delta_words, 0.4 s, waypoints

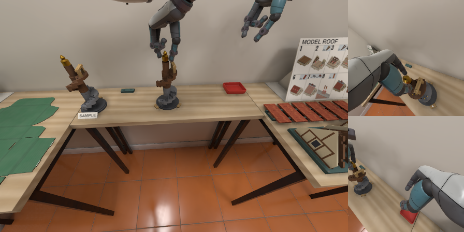R 303 127 553, -27 96 -12, -40 0 92, 22, tips 21 28 153, 23 88 155, 9 54 93. L -36 185 503, -2 100 1, 86 3 -50, 20, tips 22 -30 153, 23 -87 155, 9 -54 93. Base. Camera 432, 0 73 68, 100 0 0

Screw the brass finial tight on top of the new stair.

R right 0t500501500i500500500m500501499 L left 1 tipleft 1 close 7t500493500i500506500m500500500 B500500500
